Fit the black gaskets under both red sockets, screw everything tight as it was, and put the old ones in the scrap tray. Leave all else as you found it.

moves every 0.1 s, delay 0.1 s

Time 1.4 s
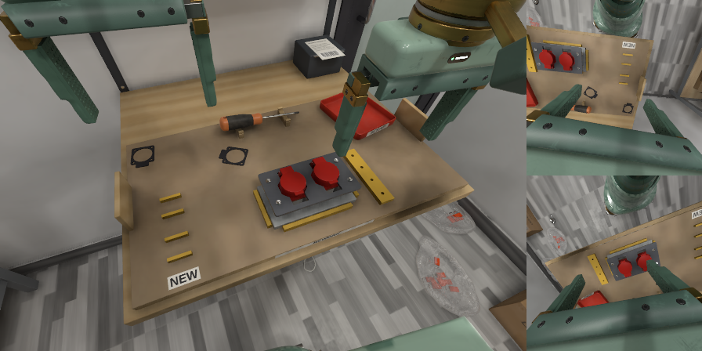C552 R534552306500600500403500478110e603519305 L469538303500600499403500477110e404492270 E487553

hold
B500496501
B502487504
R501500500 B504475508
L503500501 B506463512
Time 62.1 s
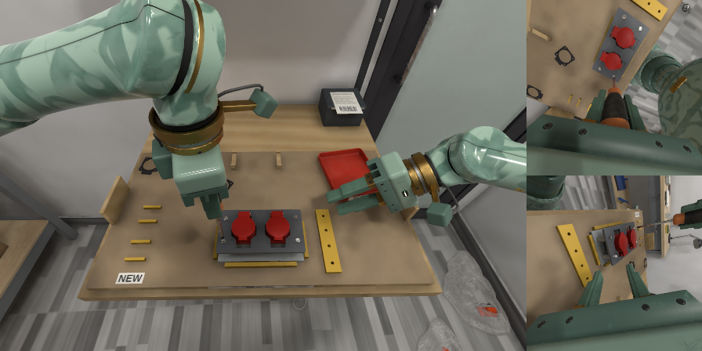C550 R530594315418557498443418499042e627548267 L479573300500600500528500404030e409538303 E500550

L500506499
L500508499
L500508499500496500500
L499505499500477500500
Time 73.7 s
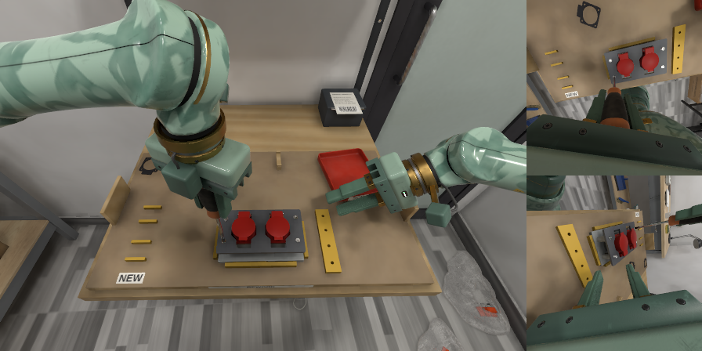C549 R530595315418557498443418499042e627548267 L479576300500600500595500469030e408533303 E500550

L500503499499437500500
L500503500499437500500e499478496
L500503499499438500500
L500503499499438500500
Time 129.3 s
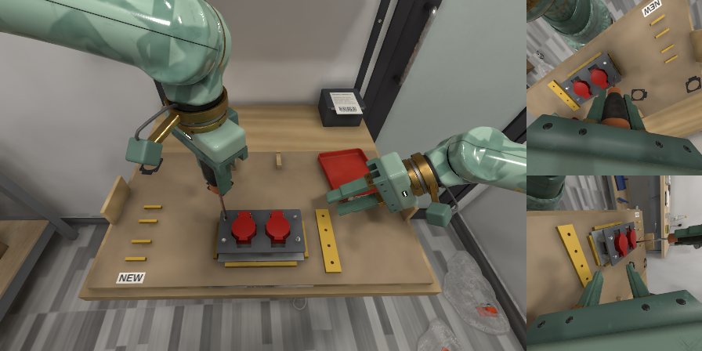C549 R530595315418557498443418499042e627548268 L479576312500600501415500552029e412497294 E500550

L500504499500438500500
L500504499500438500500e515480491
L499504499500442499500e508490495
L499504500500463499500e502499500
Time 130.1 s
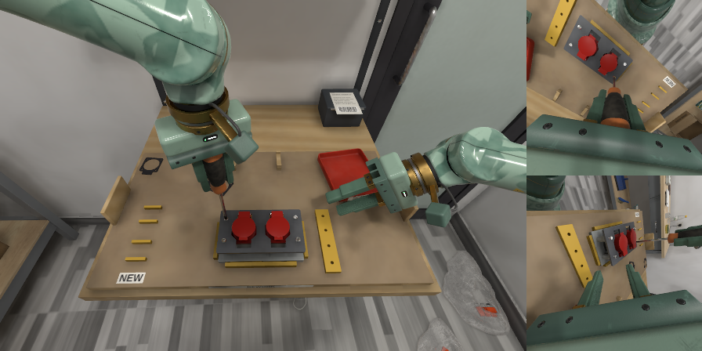C549 R530595315418557498443418499042e627548268 L479576312500600501410500456029e418489290 E500550

L499499500500504500500
L499495500500510500500
L500494500500525500500
L500497499500540500500
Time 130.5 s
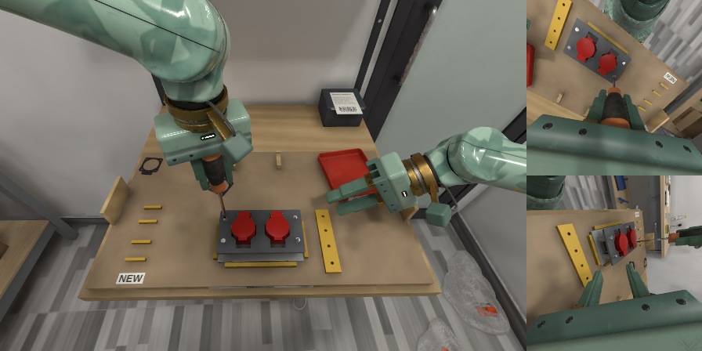C549 R530595315418557498443418499042e627548267 L479575312500600501404500473029e416491290 E500550

L500499499500551500500
L500500500500557501500
L500500500499560501500
L500499499499561501500
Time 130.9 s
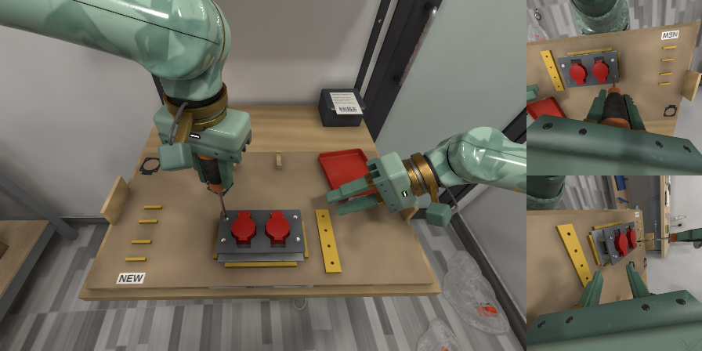C549 R530595315418557498443418499042e627548267 L479575312500600500414500551029e411501295 E500550

L500499499500561500500
L500500499500561500500
L500500500500560500500
L501500500500561500500
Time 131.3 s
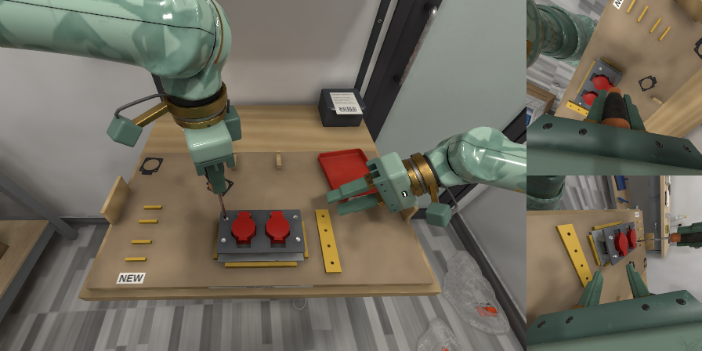C549 R530595315418557498443418499042e627548267 L479575312501600500485500599029e407511298 E500550

L501500499500561501500
L500500499500561501500
L500499499500561500500
L500499500500561500500
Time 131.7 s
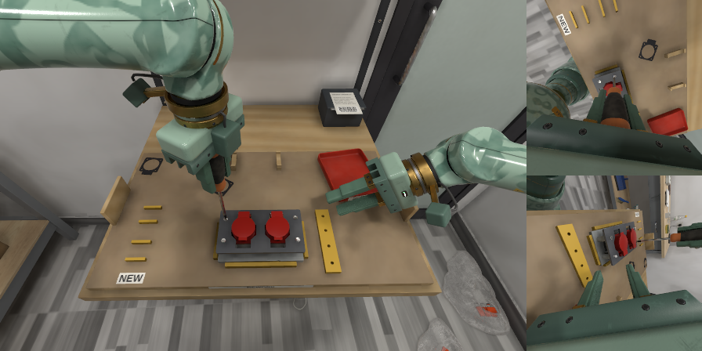C549 R530595315418557498443418499042e627548267 L479575312500600500560500580029e407519300 E500550

L500500499500561500500e502526505
L500500499500561501500
L500500499500561501500
L500499499499561500500
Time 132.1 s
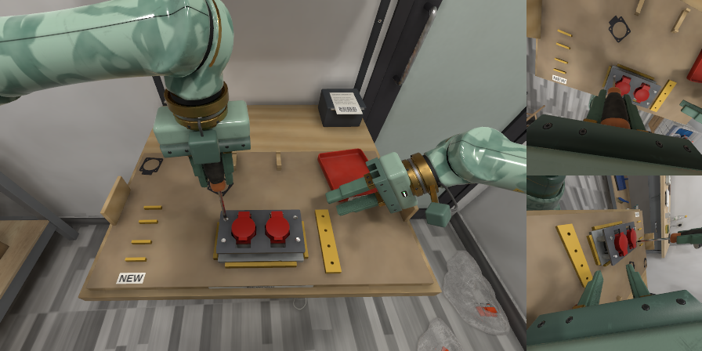C549 R530595315418557498443418499042e627548267 L479575312500600500600500504029e407529302 E500550

L500499500499561500500e506526503
L500500500500560500500
L500502500500561500500e504513501
L500503499500557500500e501506500
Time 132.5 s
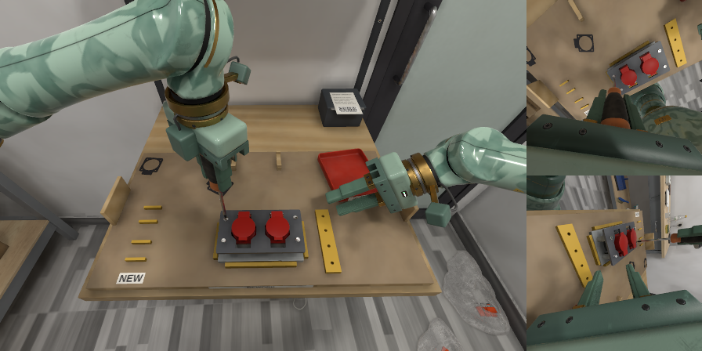C550 R530595315418557498443418499042e627548267 L479575312500600499566500425029e410539303 E500550

L500504499500536500500
L500506499500509500500
L500505499500479500500
L500503499500455500500
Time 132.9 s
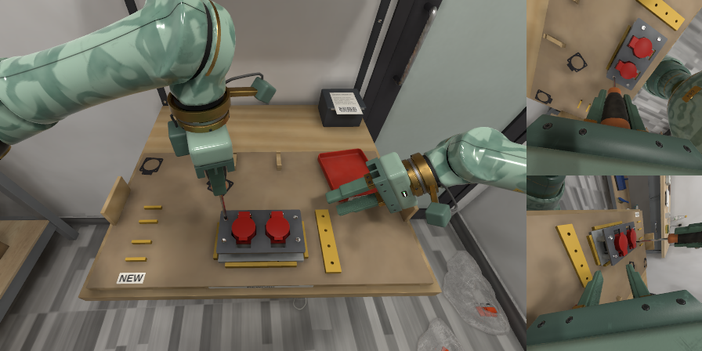C549 R530595315418557498443418499042e627548268 L479576312500600500540500408029e410540304 E500550

L500503499500443500500
L500503500499439500500e494479498
L500503500499438500500
L500503499500437500500
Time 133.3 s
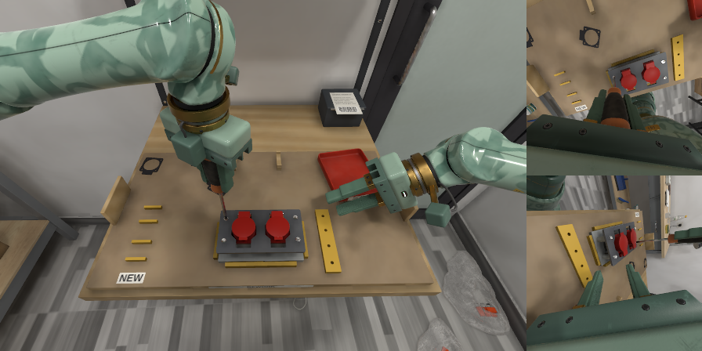C549 R530595315418557498443418499042e627548267 L479576312500600500595500469029e408531303 E500550

L500503499500437500500
L500503499500437499500
L500503499499437499500e498483496
L500503499499437499500e500487497
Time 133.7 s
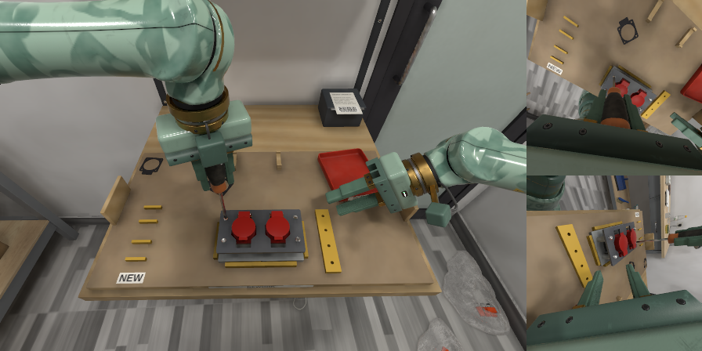C549 R530595315418557498443418499042e627548268 L479576312500600500589500545029e407523301 E500550

L500503499499438500500
L500503499500438500500
L500503499500438499500
L500503499500437499500
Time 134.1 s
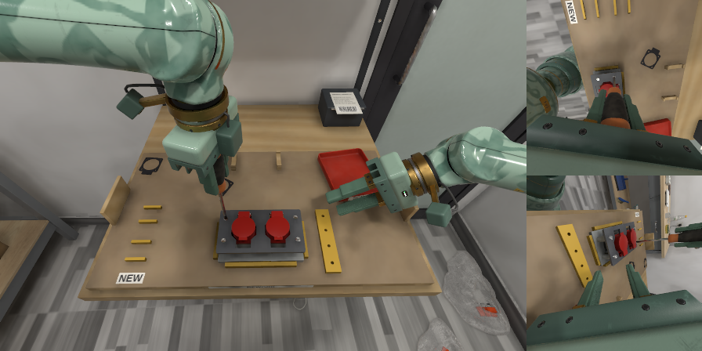C549 R530595315418557498443418499042e627548267 L479576312500600501521499598029e407514299 E500550

L500503500499437499500
L500503500499438499500
L500503499500438499500
L500503499500437500500
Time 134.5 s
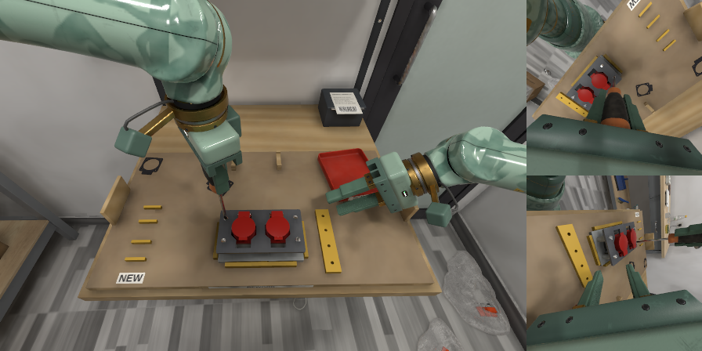C549 R530595315418557498443418499042e627548267 L479576312500600501437500578029e410504296 E500550

L500503499500437499500
L500503500500437499500
L500503499500437499500
L500503500500442499500
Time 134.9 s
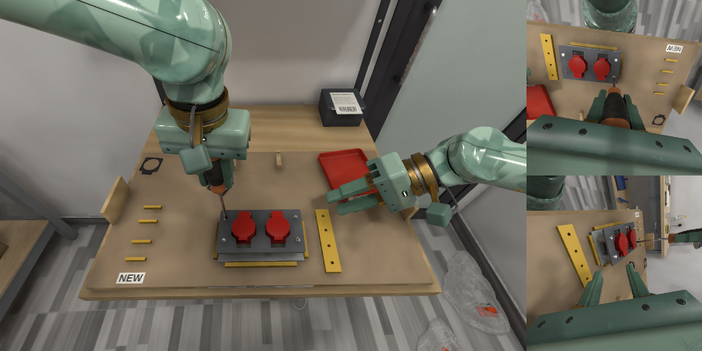C549 R530595315418557498443418499042e627548267 L479576312500600501400500499029e414494292 E500550

L500503500500463500500e508491496
L500503500500485500500
L499503500500496499500
hold
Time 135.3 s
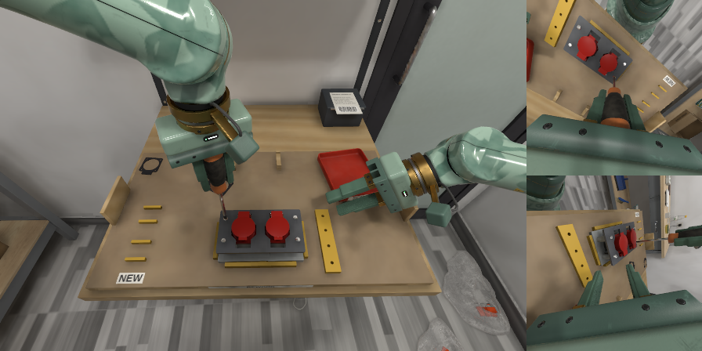C549 R530595315418557498443418499042e627548267 L479576312499600501410500457029e418489289 E500550

hold
L500499500500503500500
L500494500499510500500
L500494500499525500500
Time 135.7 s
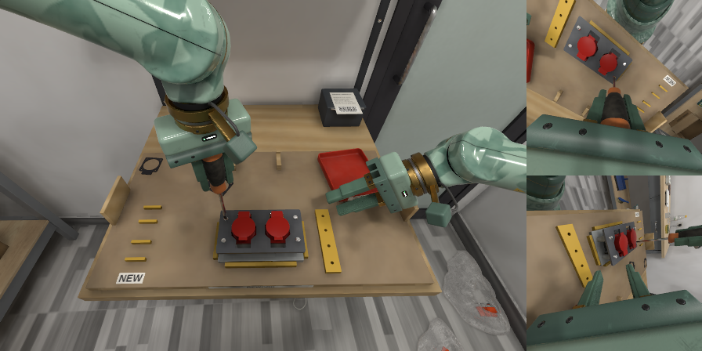C549 R530595315418557498443418499042e627548267 L479576312500600501408500460029e417489289 E500550

L500497499500539500500
L500499499500551500500
L500499500500557500500
L500500500500560500500
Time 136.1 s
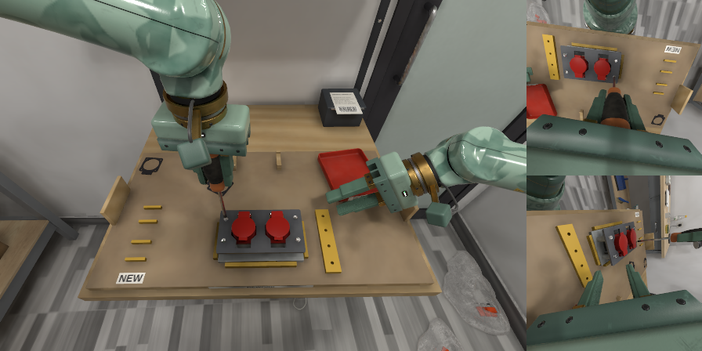C549 R530595315418557498443418499042e627548267 L479574312500600500402500520029e413495292 E500550

L500500499500561501500
L500500499500561501500
L501500500500560500500
L500500500500560500500
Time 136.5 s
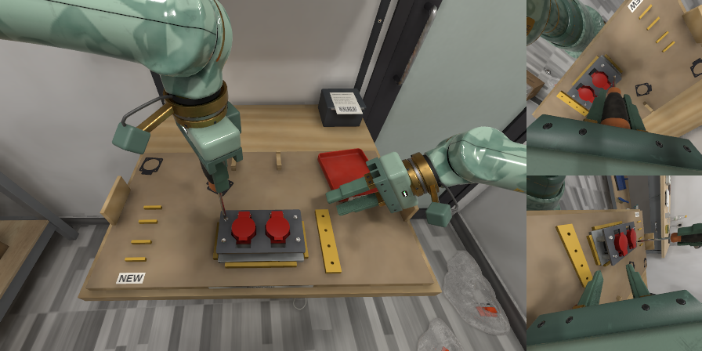C549 R530595315418557498443418499042e627548267 L479574312500600500454500589029e409506296 E500550

L500500499500561500500
L500499499500561500500
L500499499500561501500
L500500499500561501500
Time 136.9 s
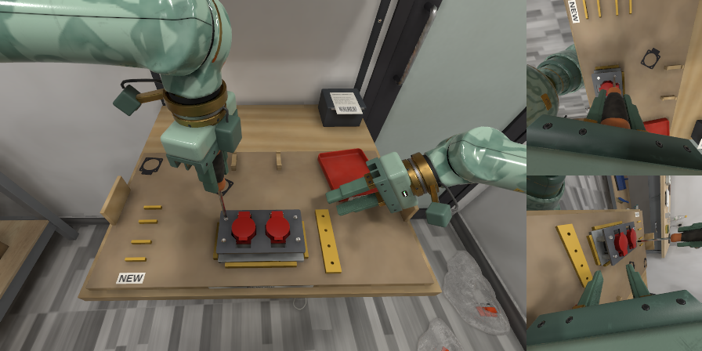C549 R530595315418557498443418499042e627548267 L479574312501600500550500587029e407518300 E500550

L500500499500561500500
L500500500500560500500
L500500500500560500500
L500500499500561501500e506527505
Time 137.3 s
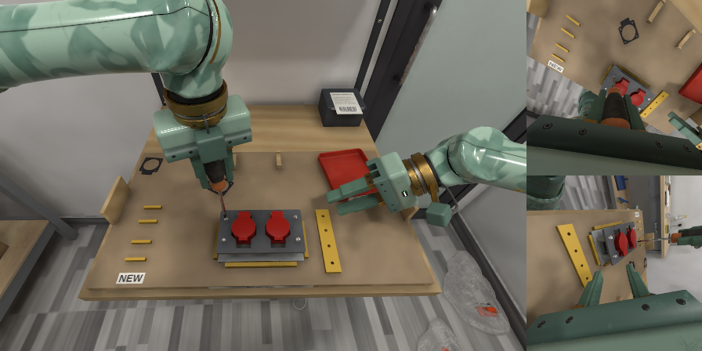C549 R530595315418557498443418499042e627548267 L479574312500600499599500515029e407528302 E500550

L500499499500561501500
L500500499500561500500
L500500499499561500500
L500501500500561500500e505515501
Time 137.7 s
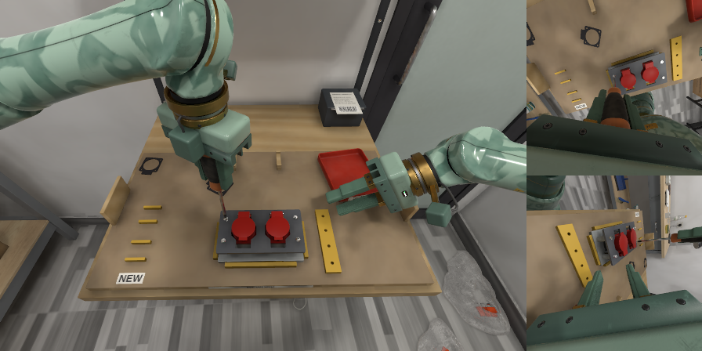C549 R530595315418557498443418499042e627548267 L479574312500600500581500441029e409536303 E500550

L500502500500557500500e501508500
L500505499500535500500
L500506499500509500500
L500504499500479500500
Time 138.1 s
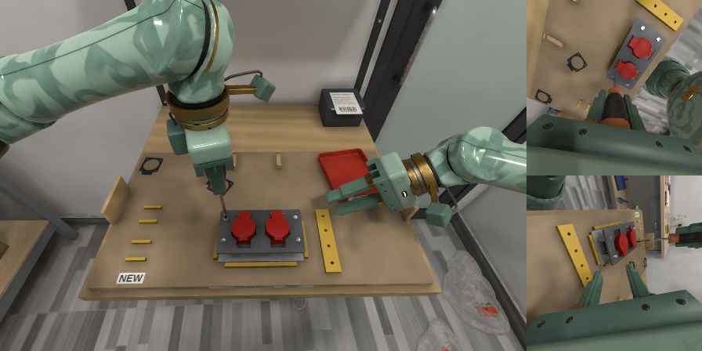C549 R530595315418557498443418499042e627548267 L479576312500600500529500404029e410541304 E500550

L500504499500455500500
L500503499500443500500
L500503500499439500500
L500503500499438500500
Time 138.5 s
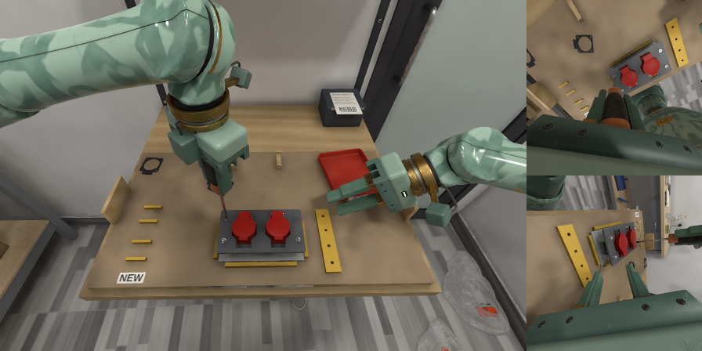C549 R530595315418557498443418499042e627548268 L479576312500600500586500449029e408533303 E500550

L500503499500438500500
L500503499500438500500e498481497
L500503499500437500500
L500503500499437499500
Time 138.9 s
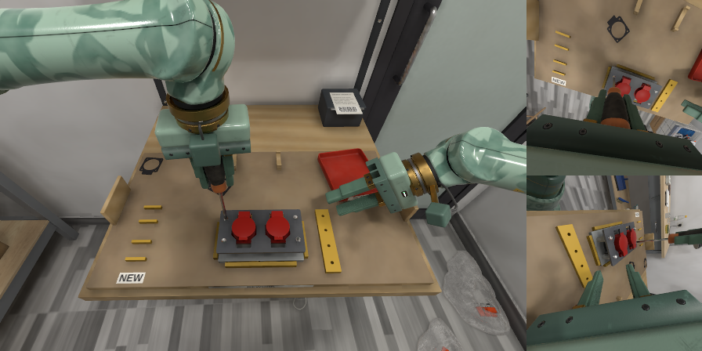C549 R530595315418557498443418499042e627548267 L479576312500600500594500535029e407523301 E500550

L500503499500437499500e501482496
L500503499500437500500
L500503499499438500500
L500503500499438499500
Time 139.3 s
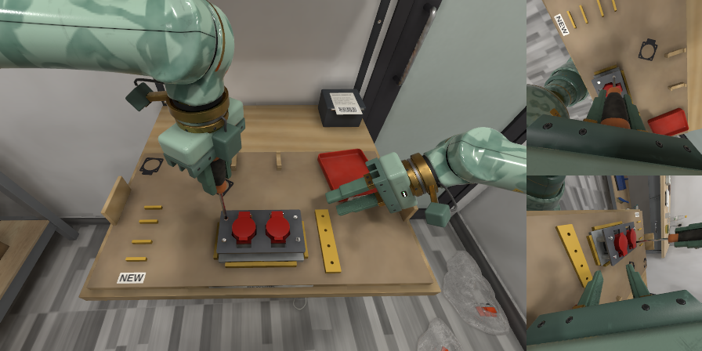C549 R530595315418557498443418499042e627548268 L479576312500600501542499591029e407517300 E500550

L500503499500437499500
L500503499500438499500
L500503499500438499500
L500503500499437499500
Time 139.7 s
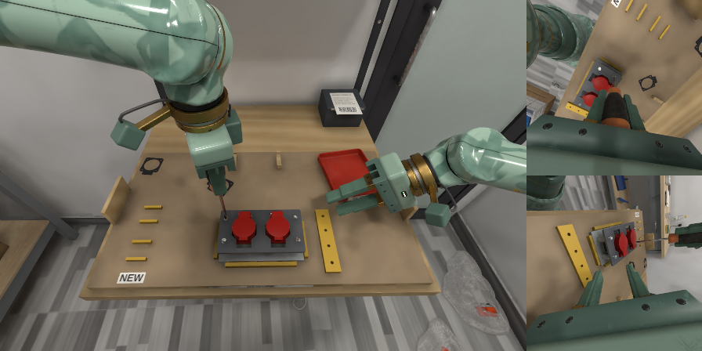C549 R530595315418557498443418499042e627548268 L479576312500600501456499590029e409507297 E500550

L500503500499437499500
L500503499500438499500
L500503499500437500500
L500503499500437500500
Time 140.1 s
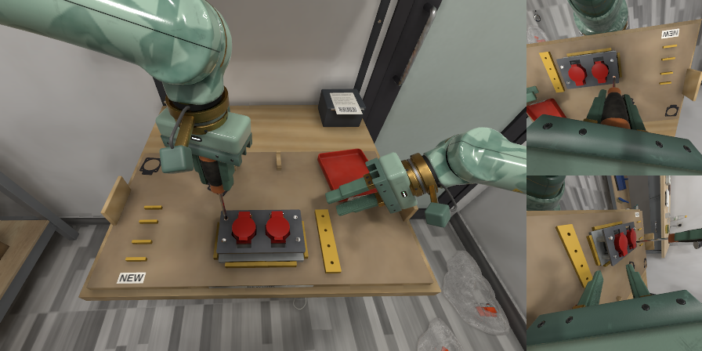C549 R530595315418557498443418499042e627548268 L479576312500600501401500510029e415494292 E500550

L500503499500442499500e511485492
L500503499500463499500
L499503500500484499500
hold
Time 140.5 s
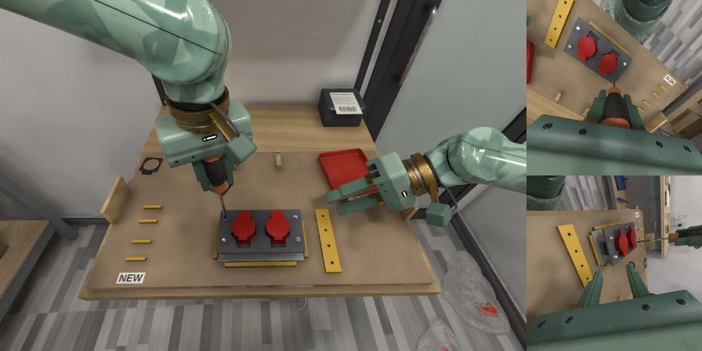C549 R530595315418557498443418499042e627548267 L479576312499600501410500457029e418489290 E500550

hold
L500498500499503500500
L500494500499510500500
L500494499500525500500
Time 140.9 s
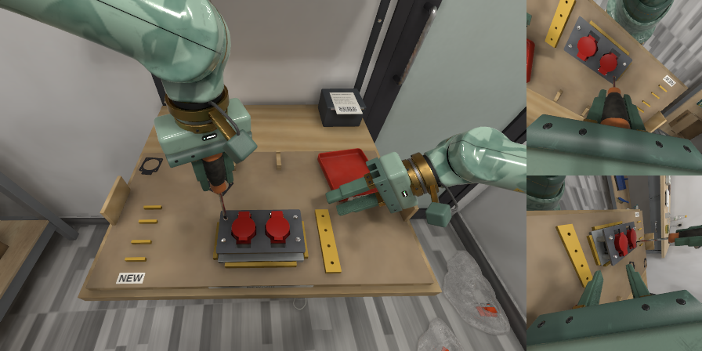C550 R530595315418557498443418499042e627548267 L479575312500600500407500462029e417489289 E500550

L500497499500539500500
L500499500500551500500
L500500500500557500500
L500500500500560500500
